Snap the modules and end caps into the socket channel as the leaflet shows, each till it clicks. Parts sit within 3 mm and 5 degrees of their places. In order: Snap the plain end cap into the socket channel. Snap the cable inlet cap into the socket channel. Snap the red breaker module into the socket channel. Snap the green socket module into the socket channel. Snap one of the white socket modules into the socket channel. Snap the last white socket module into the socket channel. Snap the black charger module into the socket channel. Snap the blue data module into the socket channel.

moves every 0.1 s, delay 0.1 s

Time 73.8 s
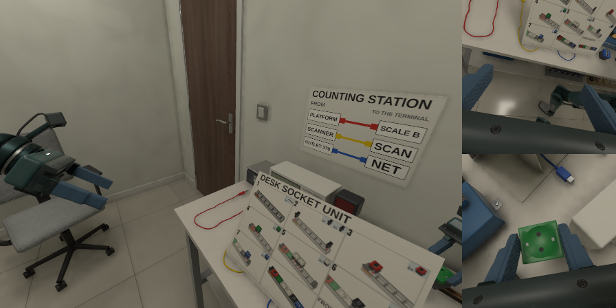C525 R626609324440579494490500599048e631550259 L437557326572565522548476416110e376566258

R498461519501500492500e496491509
R499466517501500494500e496491510
R499476513500500495500e496494509
R499484509500500497500e497496508
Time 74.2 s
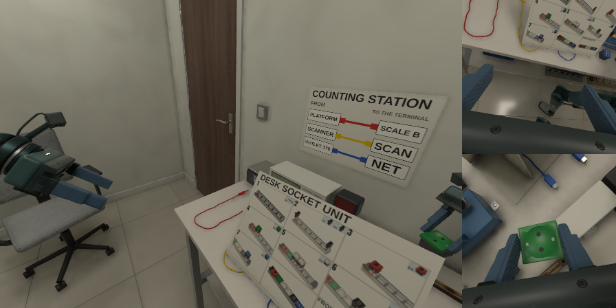C525 R626592331449586495490500599048e630545262 L437557326572565522548476416110e376566258

Re498496503
R500498501
R500500500
hold
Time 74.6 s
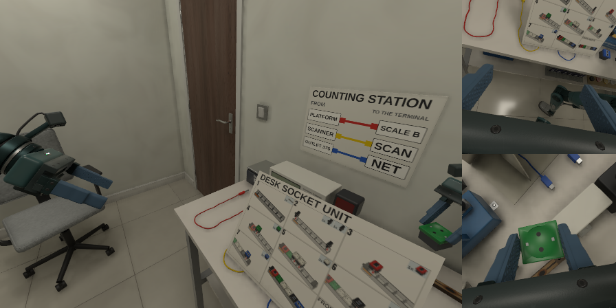C525 R626590333450587495490500599048e630544264 L437557326572565522548476416110e376566258

hold
B495499496
B488496490
B479493483
B470490476
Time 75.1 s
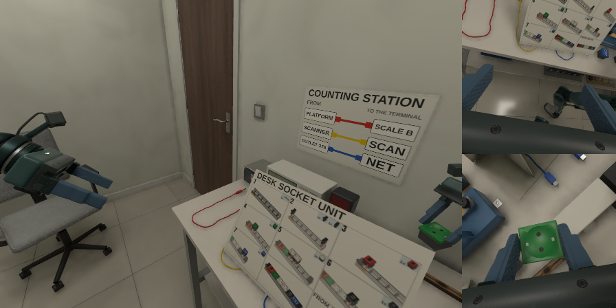C525 R626590333450587494490500599048e629544266 L437557326572565522548475416110e375566258

B462487469
B455485463
B449484458
B443483453
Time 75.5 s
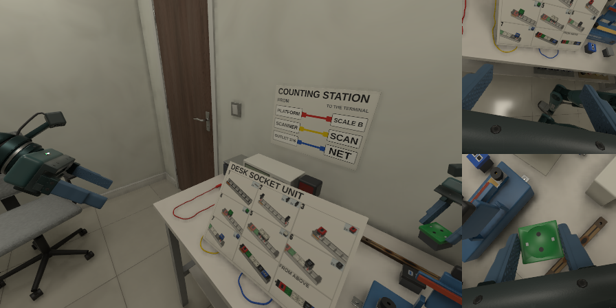C525 R626590333450587495490500599048e628544269 L437557326572565522548476416110e374566258

B438481449
B435480446
B432479445
B431479444
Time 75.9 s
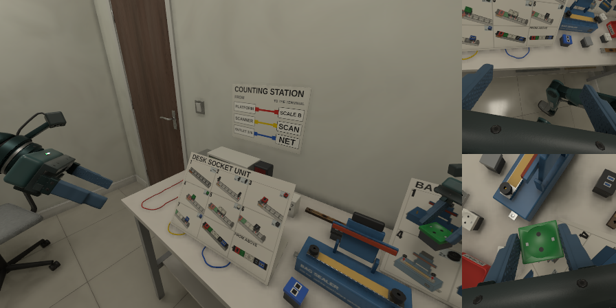C525 R626590333450586495490500599048e627544270 L437557326572565522548476416110e373566258

B431479444
B432480444
B434480446
B437481448
